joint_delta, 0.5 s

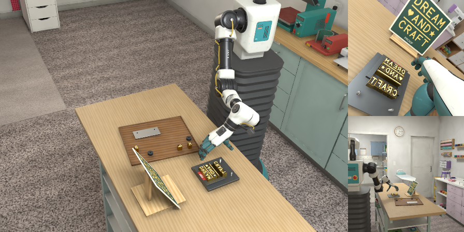R joints 32 10 71 -28 -93 73, 530 -419 86, 1 -1 -100, 14 -99 2, 96, tips 14 -31 112, 19 125 111, 3 121 112, -14 110 114, -29 93 105. Torso joints 433. Base. Camera 1571 -1015 1204, -74 27 -61, 32 95 4

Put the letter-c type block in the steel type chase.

R499483495482502507500t500496495i501506496m501509496r501520490l498532479 B500500500
